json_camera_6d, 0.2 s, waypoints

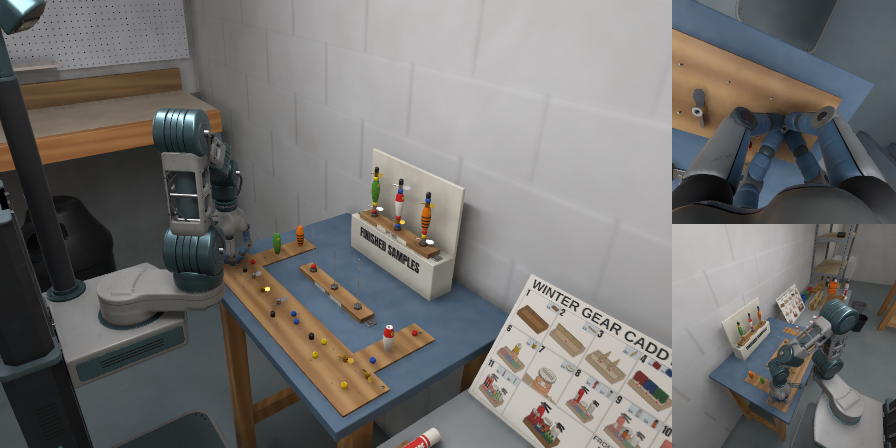R -296 96 1420, -1 88 47, -21 -46 86, 8, tips 0 -13 157, 14 0 157, 0 14 157, -14 0 158. Base. Camera 784, 1 -88 -47
{"arm": {"position": [-0.296, 0.096, 1.420], "rotation": [-0.977, 0.093, -0.190, -0.212, -0.465, 0.860], "gripper": 0.008, "thumb": [0.000, -0.013, 0.157], "index": [0.014, 0.000, 0.157], "middle": [0.000, 0.014, 0.157], "ring": [-0.014, 0.000, 0.158]}, "base": [0.000, 0.000, 0.000]}

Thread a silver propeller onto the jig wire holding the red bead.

{"arm": {"position": [-0.296, 0.099, 1.421], "rotation": [-0.977, 0.092, -0.191, -0.211, -0.463, 0.861], "gripper": 0.000, "thumb": [0.000, -0.009, 0.155], "index": [0.007, 0.000, 0.154], "middle": [0.000, 0.006, 0.154], "ring": [-0.005, 0.000, 0.153]}, "base": [0.000, 0.000, 0.000]}
